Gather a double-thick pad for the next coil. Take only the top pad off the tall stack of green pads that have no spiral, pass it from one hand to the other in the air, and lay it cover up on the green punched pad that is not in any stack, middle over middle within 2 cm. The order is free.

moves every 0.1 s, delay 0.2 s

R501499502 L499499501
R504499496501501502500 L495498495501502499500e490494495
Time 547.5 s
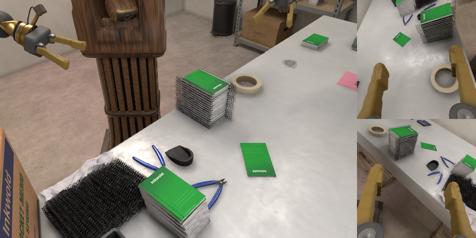C539 R433599439592535485485498401100e341526487 L581594486453546425421514559100e561517503

R510497486502503505500 L488495485502506498500e482487495
R519495473504506509500 L478490471503510497500
R527493461505509513500 L470486459504514495500
R533492452505513514500 L465484450505517494500
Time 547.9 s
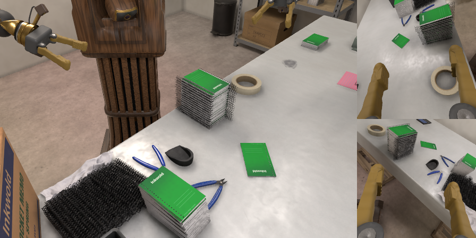C539 R435599435590539484483500402100e346523485 L578593482450548428424514563100e557513503

R536491448504516514500 L463482446505518494500e447492463
R537489446502518512500 L463481444505519494500e448497463
R537488446500520510500 L464480443505519494500e450502464
R537488446498521507500 L465480444505519494500e454506467
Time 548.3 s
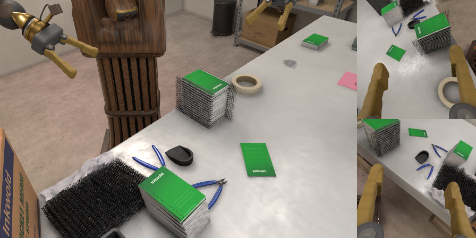C539 R444597421581553476470501404100e360516481 L568588467442555440436515576100e546509497

R537490446496522505500 L467480446504518494500e460509470
R537492450495521502500 L471483454504515495500e471509478
R537494456494519499500e504552459 L477487465503511496500e484507487
R533492456493519496500 L484491476502508497500e495505493
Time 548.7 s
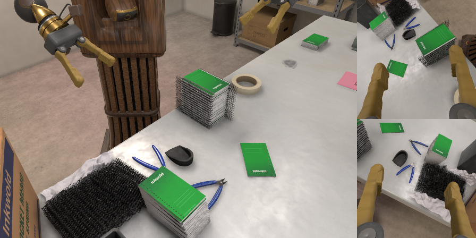C539 R458593400568559456448496415100e381515476 L556581446434563459457513589100e528508487

R530489451491519492500 L491493487
R529488446489519489500
R534488445487516487500
R535489446487513485500
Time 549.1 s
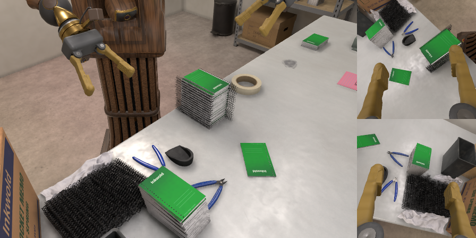C539 R470589384561550438432493427100e378535463 L551579440433566465464513592100e526507488

R533492448488510484500
R529496455489507484500
R524499465491504487500
R517502477493502490500
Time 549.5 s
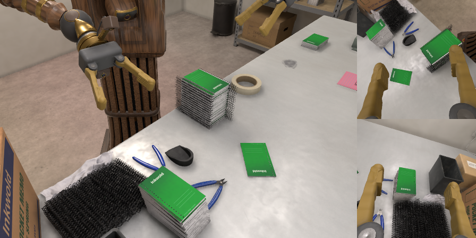C539 R482586366559532426423497437100e390554456 L551579440433565464463513592100e526507488

R508503488
hold
R499503503499500499500
hold
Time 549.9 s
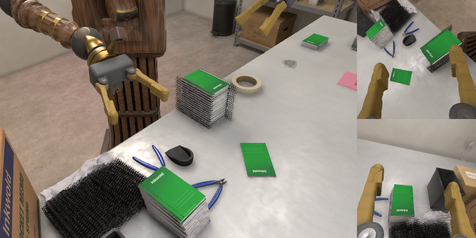C539 R487586359560522423422500438100e397564455 L551579440433565464463513592100e526507488

hold
hold
hold
hold
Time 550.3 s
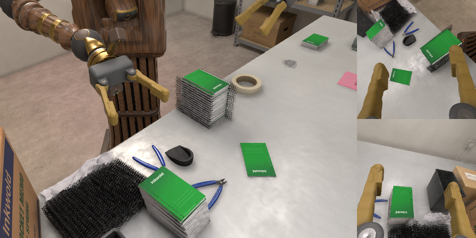C539 R487585359561521423422500438100e397564455 L551579440433565464463513592100e526507488

R498503507 L501499503
hold
R498503507
L500499503
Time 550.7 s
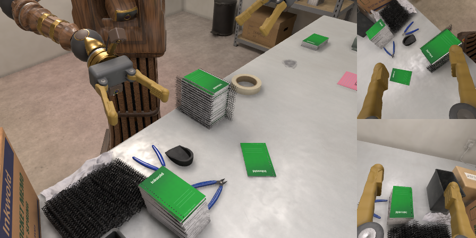C539 R487585359561521423422500438100e397564455 L552579440433565464463513592100e526507488

hold
hold
hold
R499506506 L500502502
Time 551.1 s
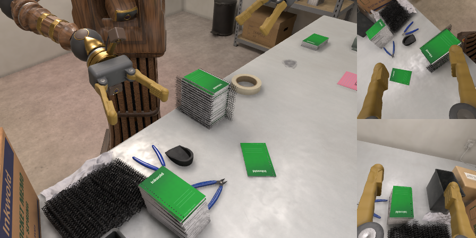C539 R487585359561521423422500438100e397564455 L552579440433565464463513592100e526507488

R499511506e514510501 L500507502e503516490
R499519506e514518501 L500515502e503524490
R499528506e513526501 L500523501e503532490
R499535506e513533501 L500530501e504537489
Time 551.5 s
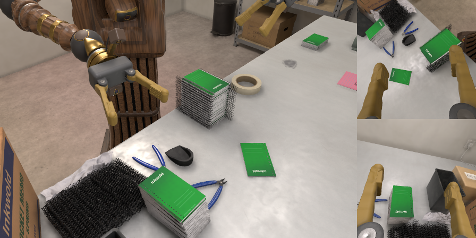C539 R487586359561521423422500438100e397565455 L552580440433565464463513592100e526507488

R499536506e513534501 L500532501e504538489
R499534506e513533501 L500530502e503537490
R499531506e513530501 L500528502e502536491
R498530506e513529501 L500526502e502536491
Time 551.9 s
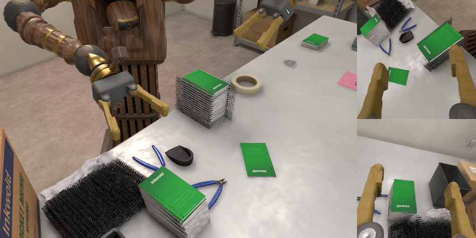C539 R487597359561521423422500438100e397576455 L552591440433565464463513592100e526518487

R498530506e513529501 L500526502e502536491
R499531505e513531501 L500527502e502536491
R499530505e513530501 L500527502e502536491
R499530505e513530501 L500527502e502536491
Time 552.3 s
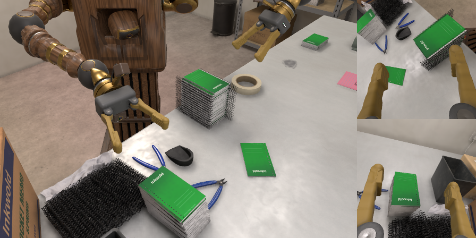C539 R486605359561521423422500438100e397583455 L552599440433565464463513592100e526525487

R499529506e513529501 L500526502e502536491
R499530506e512530501 L500526502e502536491
R499527506e512528501 L500524502e501535492
R499522505e513523501 L500519501e500533493
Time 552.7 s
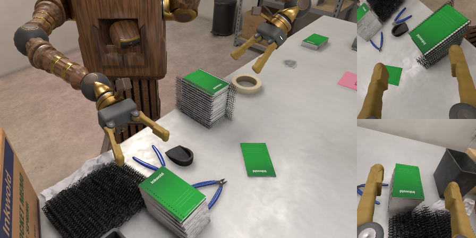C539 R487614359561521423422500438100e397592455 L552608440433565464463513592100e526534487

R498514505e514514500 L500511501
hold
hold
hold
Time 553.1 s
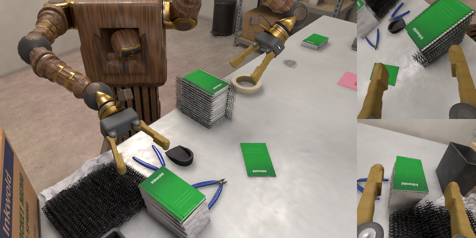C539 R487620359561521423422500438100e397599455 L552614440433565464463513592100e526542488

hold
R505511499501501500500
R509516494
R512521493
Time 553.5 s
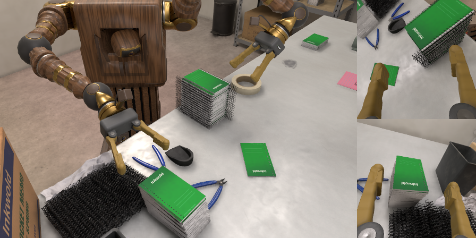C539 R487620359560521423421500438100e398599455 L552614440433565464463513592100e526542488

R509521497501501500497
R503521502
R501518505501500500500
R499513508
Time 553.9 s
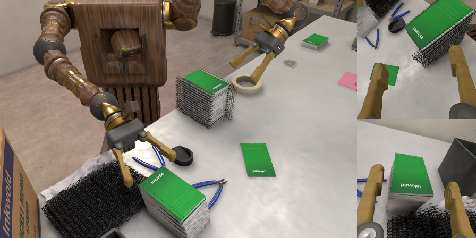C539 R491626354560522423421501439097e407601456 L552614440433565464463513592100e526542488

hold
hold
R495503512500500501492
hold
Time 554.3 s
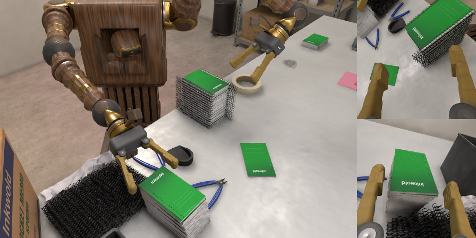C539 R492629353560523424421501438097e413603458 L552614440433565464463513592100e526542488

hold
hold
hold
R495501512500501500481
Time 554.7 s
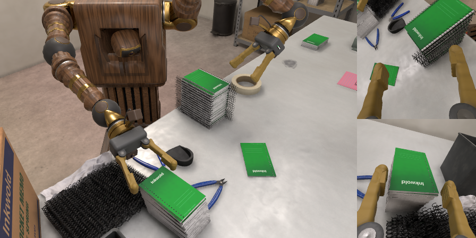C539 R492629353560523424421500438089e413603458 L552614440433565464463513592100e526542488

hold
hold
hold
hold
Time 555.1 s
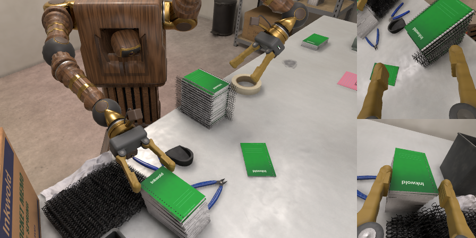C539 R491629353560523423421500439077e413603458 L552614440433565464463513592100e526542488

hold
R496502512500500500490
L499499501
R495497515500499500500 L495495497500502500500
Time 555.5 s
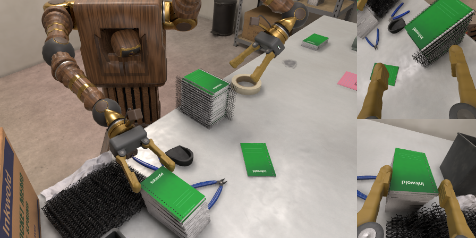C539 R491629353560523423421500439077e413603458 L552614440433565464463513592100e526542488

R495489519499499499500 L490492491501504499500
R494480524499496499500 L485487484502507498500
R496476533499489499500 L479482474503510496500
R498475541500482500500 L474477465504512496500e492513483
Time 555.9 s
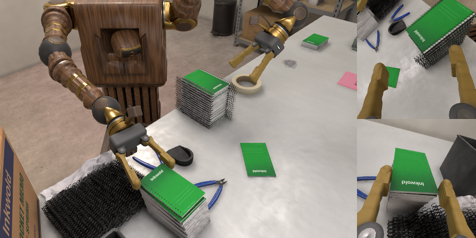C539 R491626355561522424422500438077e407603456 L549612437432566467467512594100e524542487

R500480550501478500500 L470475457504514495500e496516481
R500486555501476500500 L468476454504515495500e503521478
R502492559502475500500 L467478452504516495500e509528474
R503496559501475500500 L464482452504516495500e511536468
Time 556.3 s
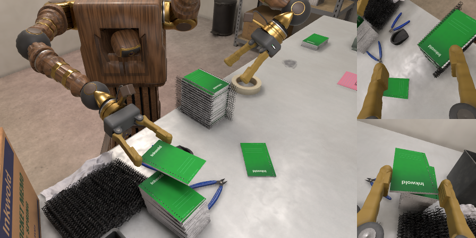C539 R491618366573521435434500425077e397595455 L542605426432570479480509597100e521543485

R504496559501475500500 L460489454504516495500e509545462
R504496558501475501500 L457497460503515495500e506551459
R503495556501475501500 L454508470503514496500
R503494551501477501500 L455516482503513496500
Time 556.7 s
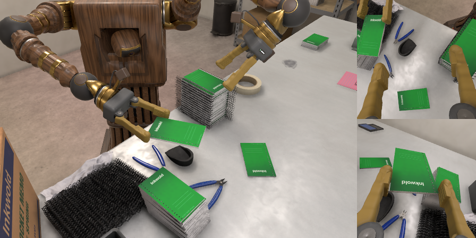C539 R492616384588521458457500410077e387586456 L530600410434575496499504600100e522550479

R502494542501481501500 L462519493502511497500
R501494531500486500500 L471517500502508498500
R500496519 L484511503
R500498510500496500500
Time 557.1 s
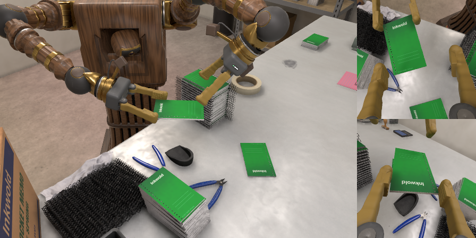C539 R493614399595523480479500402077e384579459 L517604403438578508513500599100e519559471

hold
hold
hold
L495509505
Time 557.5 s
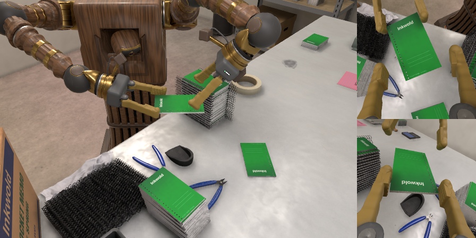C539 R493613402596523485485500401077e384577459 L514606403439578510516499599100e516560470

L492518505500500499497
L491523505
L493522504
L496515504499500500500
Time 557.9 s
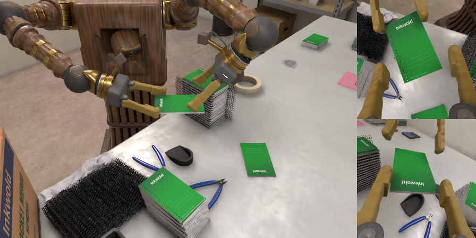C539 R493613402596523485485500401077e384577459 L513610403439579510516499599097e515560470

hold
hold
L499499503500500500492
L499499503
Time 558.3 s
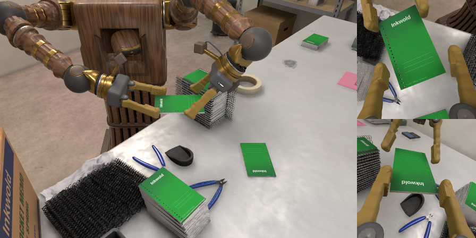C539 R493613402596523485485500401077e384577459 L512614403439579510516500599097e513560469

hold
hold
L499500503500500500481
hold
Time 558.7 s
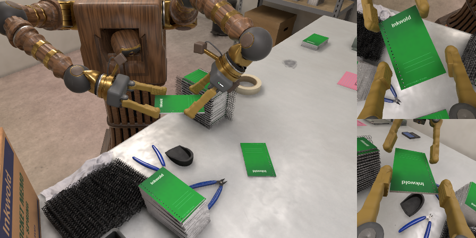C539 R493613402596523485485500401077e384577459 L512614403439579510516499599089e513560469

hold
hold
hold
hold
